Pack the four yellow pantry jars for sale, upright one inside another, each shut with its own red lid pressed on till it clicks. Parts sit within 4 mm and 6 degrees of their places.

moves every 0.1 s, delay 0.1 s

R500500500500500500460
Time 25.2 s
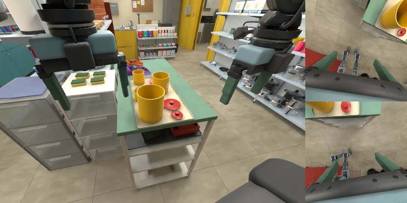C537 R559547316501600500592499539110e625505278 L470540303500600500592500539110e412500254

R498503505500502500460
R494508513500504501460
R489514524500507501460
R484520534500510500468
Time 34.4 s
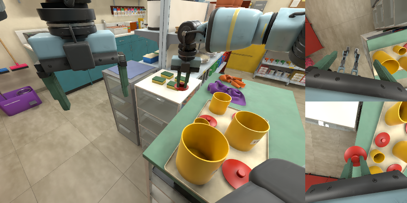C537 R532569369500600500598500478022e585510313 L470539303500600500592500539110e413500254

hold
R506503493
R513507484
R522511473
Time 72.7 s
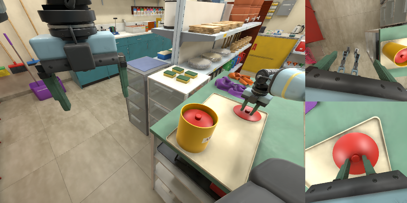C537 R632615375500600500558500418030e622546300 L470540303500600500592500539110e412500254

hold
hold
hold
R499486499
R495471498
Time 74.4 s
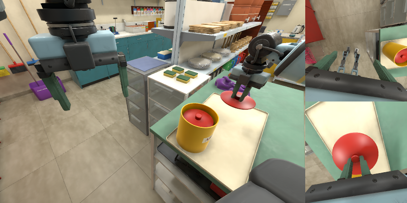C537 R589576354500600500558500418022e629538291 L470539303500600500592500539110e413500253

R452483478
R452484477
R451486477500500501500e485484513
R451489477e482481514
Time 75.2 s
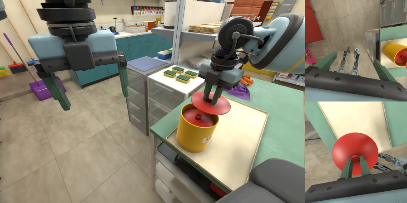C537 R549566335501600500558500418022e616528302 L470539303500600500592500539110e413500253

R497510498
hold
R500501500
hold
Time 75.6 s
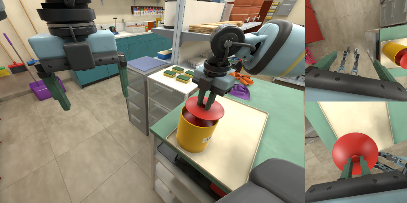C537 R546569333500600500557500418022e615528303 L470539303500600500592500539110e413500253

hold
R500500500
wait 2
R493504495
R488508491
R490511494
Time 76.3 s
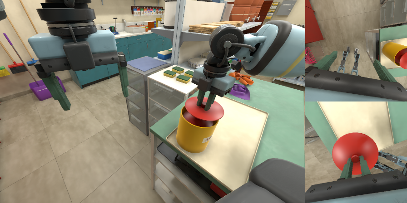C537 R544571332500600500557500418022e614528304 L470539303500600500592500539110e413500253

R496511498
R500510499
R501509500
R500510500
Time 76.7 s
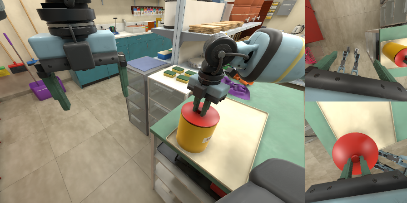C537 R543575331500600500557500418022e614530305 L470539303500600500592500539110e413500253

R500512500
R500513500
hold
hold
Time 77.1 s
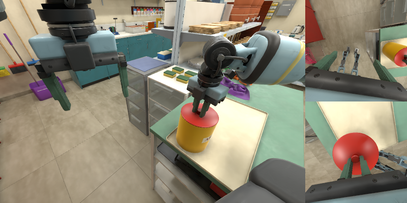C537 R542576331500600502558501418022e614530305 L470539303500600500592500539110e413500254

R501506500e501499499
R501500500
R500495500
R500492499
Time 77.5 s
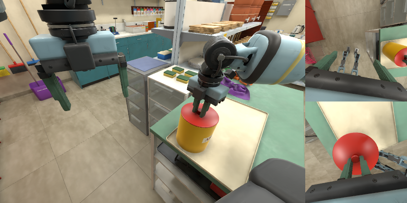C537 R543576331500600501558501418022e614529305 L470540303500600500592500539110e413500253

R500491499
R500493500
hold
hold
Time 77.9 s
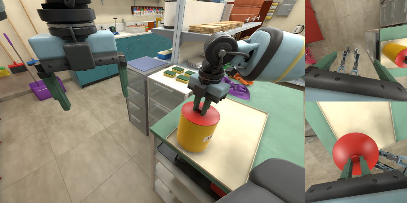C537 R543574331500600500557500418022e614529305 L470540303500600500592500539110e413500253

hold
R500501499
R500503499
R500504500
R500503500500500500512
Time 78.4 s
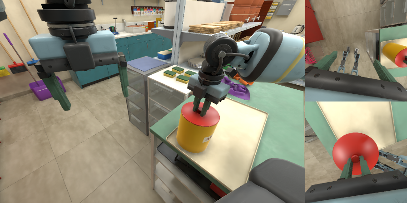C537 R543575331500600500558500418022e614529305 L470540303500600500592500539110e413500253

hold
hold
R500500500
R500498500500500500526
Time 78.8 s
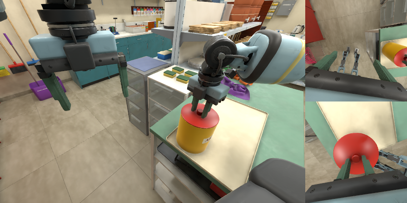C537 R542575331500600500558500418034e614530305 L470540303500600500592500539110e413500253

R500487500
R500473499
R501461494e497484497
R503455487e498482495
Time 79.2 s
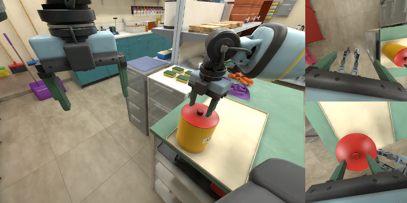C537 R543569331500600500558500418060e613528305 L470540303500600500592500539110e413500253

R506460477e503486492
R508470470
R507482473
R505491481
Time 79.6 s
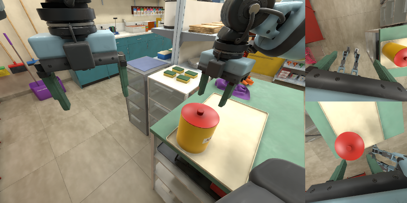C537 R545552320500600501558501418060e616521300 L470539303500600500592500539110e413500253

R502497490
R500500497499501500500
R500501500
hold
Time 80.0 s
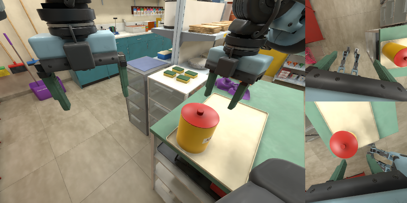C537 R546550316500600500557500418060e616521300 L470539303500600500592500539110e413500253

hold
hold
hold
hold
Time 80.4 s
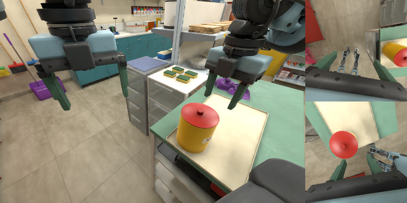C537 R546550316500600500557500418060e616521300 L470539303500600500592500539110e413500253

hold
hold
hold
hold
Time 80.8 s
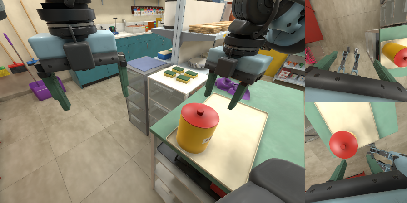C537 R546550316500600500557500418060e616521300 L470539303500600500592500539110e413500253

done
